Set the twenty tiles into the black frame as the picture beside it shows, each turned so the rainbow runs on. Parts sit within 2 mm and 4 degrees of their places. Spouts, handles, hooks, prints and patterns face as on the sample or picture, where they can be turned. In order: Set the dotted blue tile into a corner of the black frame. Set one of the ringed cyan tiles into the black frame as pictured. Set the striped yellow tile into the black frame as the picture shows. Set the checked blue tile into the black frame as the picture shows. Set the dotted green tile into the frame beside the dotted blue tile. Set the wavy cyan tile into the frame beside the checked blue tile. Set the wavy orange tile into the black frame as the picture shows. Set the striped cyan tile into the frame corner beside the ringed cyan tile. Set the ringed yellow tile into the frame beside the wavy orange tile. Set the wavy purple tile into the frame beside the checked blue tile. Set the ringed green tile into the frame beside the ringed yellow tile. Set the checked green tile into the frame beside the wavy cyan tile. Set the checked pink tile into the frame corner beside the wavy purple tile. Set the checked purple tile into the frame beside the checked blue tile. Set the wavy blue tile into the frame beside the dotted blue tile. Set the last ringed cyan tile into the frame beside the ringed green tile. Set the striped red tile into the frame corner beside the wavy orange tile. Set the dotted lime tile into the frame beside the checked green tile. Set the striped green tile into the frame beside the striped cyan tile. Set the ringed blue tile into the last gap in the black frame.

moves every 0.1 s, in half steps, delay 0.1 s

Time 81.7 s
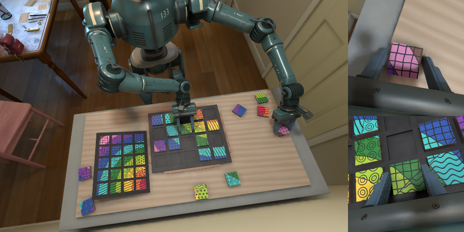C566 R508696320509573432401500487053e441617340 L627700320515586451404500471064e592634415

R500500500500500500510 L500500500500498500485
R500500500500500500503
L500500500500500500500
hold
hold
hold
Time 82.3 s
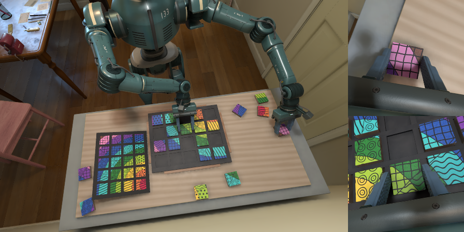C566 R508696320509573432401500487056e441617340 L627700320515586451404500470054e592634415

R500498500 L500496500
R500488500 L500486500
R498476499 L500474500
R491466497502504501500 L496466501
R478458490504510499507 L482462496
R458450481506518500500 L461462491500502500500
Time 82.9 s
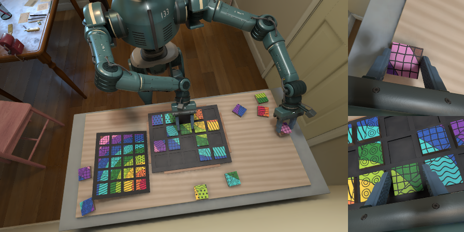C566 R507691320508574433401500489056e439614340 L626694320516586451404500470054e593632416

R437444474510524501500 L438468484
R419440465513530500500 L412478480500502500500
R408446461513532498500e422460492 L392490475500504500500
R403458457513534498500 L381496471
R403472457513534498500 L375500469500504500500
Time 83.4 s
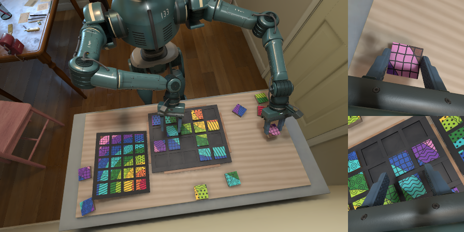C566 R488677311493580440401501513063e424605337 L606688315515586450404501473054e593628416

R403486457513532498500 L375500469499504502500e484494462
R400494459511532498500 L375500469499504502500
R400498459512534496500 L377500470500504500500
R402500459512534496500 L376502471
R403502457512532496500e433504508 L377500470500504500500
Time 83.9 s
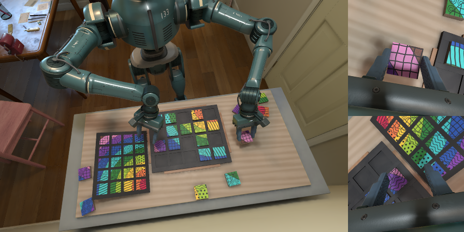C566 R462673300480587455409501542063e404604337 L573688306513586450403500476054e589628405

R403502457511532493500e437502512 L377500470
R401500457509534493500 L377500470500504500500
R402500459511532493500 L377500470500504500500
R404500460511532493500 L378498468500504500500e435500437
R403500457510532491500 L377500470499504502500e427500436
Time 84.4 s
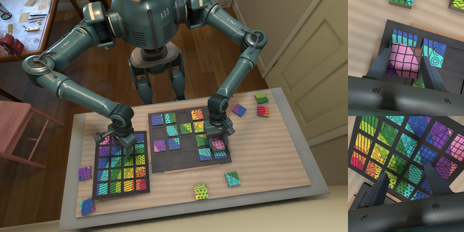C566 R436674289474592471425500566063e387606340 L541688298511586450402500479054e576629389

R403502457508532490500 L377498470500504500500e421502441
R402506459508532490500 L377498470498504499500e416502445
R402514459508532490500 L377500470498504499500
R403524457506534489500 L378498468
R405542458506532489500 L378498468500504500500
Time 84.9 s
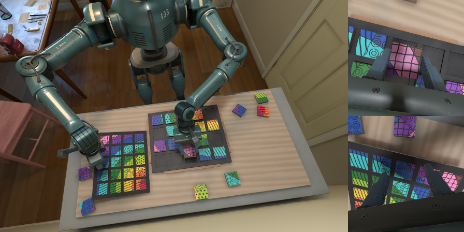C566 R410676278477596485448500585063e377610343 L509688289509586449402500482054e555629374

R410554462505530491500 L383500470
R423558466503528491500 L395506474498504499500
R442554473501524492500 L414512478
R462548482502518494500 L440520485497502501500
R480538491501510496500 L465524490499502502500
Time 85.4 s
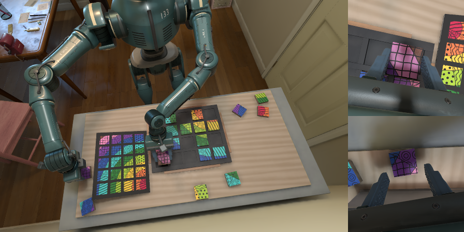C566 R390689269483598494471500596063e376619342 L482690282508586449401500484054e527632367

R493528495 L485522495
R498518499 L496516499
R502508501 L500510500
hold
R500502500
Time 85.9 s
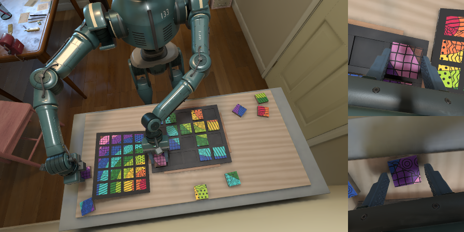C566 R389695269484599495473500596063e378623342 L479695282508586449401500485054e521635367

hold
R500500500
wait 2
R501506498 L498508499500498500500
R499514496 L499514497
R499520496 L499516497500498500500
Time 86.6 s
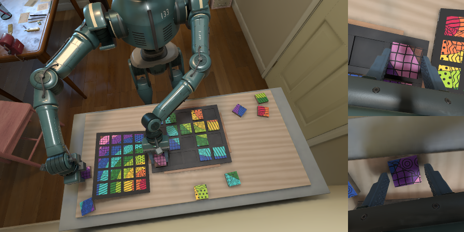C566 R389695268483599495473500596063e378623341 L479695282508586449401500485054e521635367

R499518497 L501510498
R500514500 L500510500
R500508500 L500510500
L500512500
hold
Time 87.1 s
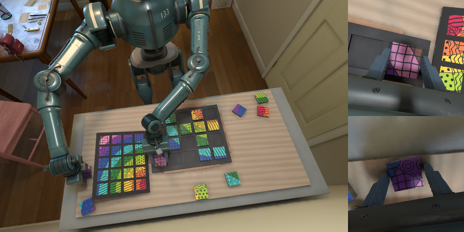C566 R389699268484599495473500596063e380625341 L479697281508586449401499484054e519636367

hold
hold
hold
R499502497
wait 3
L506504502
L509498503500500500500
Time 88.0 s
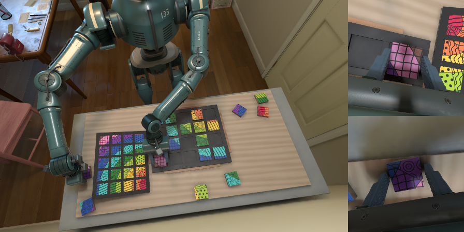C566 R389699268484599495473500596063e380626341 L479697281508586449401499484054e519636367

R501500498 L510498501
hold
L500502500
L498506499
L498508499
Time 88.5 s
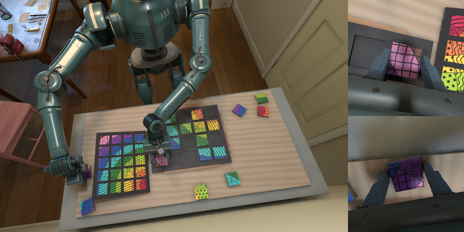C566 R389699268484599495473500596063e380626341 L480697282508586449401499484054e521636367

L500508500
hold
hold
R500500500500500500485 L500504500500500500510
L500504500500500500503
